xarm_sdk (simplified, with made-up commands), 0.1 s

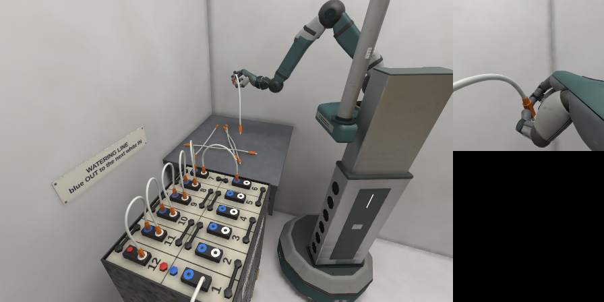R 350 595 1164, 6 90 -43, 72 26 64, 1, tips 19 35 105, 18 57 108, 7 45 63. Base. Camera -828 640 1479, 84 -1 -54, -2 -100 -1
arm.set_servo_cartesian([349.9, 594.7, 1163.9, 123.6, -39.8, 153.3])
arm.set_gripper_position(11)
arm.move_thumb(18.8, 35.1, 105.1)
arm.move_index(18.4, 57.4, 107.8)
arm.move_middle(6.6, 45.3, 62.5)
base.move(0.0, 0.0, 0.0)

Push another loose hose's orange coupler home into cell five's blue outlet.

arm.set_servo_cartesian([349.8, 594.6, 1164.0, 123.7, -39.9, 153.3])
arm.set_gripper_position(0)
arm.move_thumb(21.2, 57.7, 90.4)
arm.move_index(24.5, 34.4, 87.8)
arm.move_middle(6.6, 45.2, 62.3)
